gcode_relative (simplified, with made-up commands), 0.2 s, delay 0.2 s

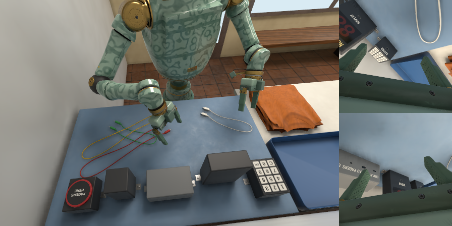R 429 -259 129, 34 24 -91, -56 83 1, 110. L 483 84 159, 54 -33 -77, -11 88 -46, 110. Base. Camera 732 -401 709, -54 24 -80, 43 90 -2

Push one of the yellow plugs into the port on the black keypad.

T1 G91 G1 X0.0 Y0.0 Z0.0 A0.0 B0.0 C0.0 S29.9
T2 G91 G1 X-15.7 Y-6.2 Z0.2 A0.0 B0.0 C-1.7 S34.6
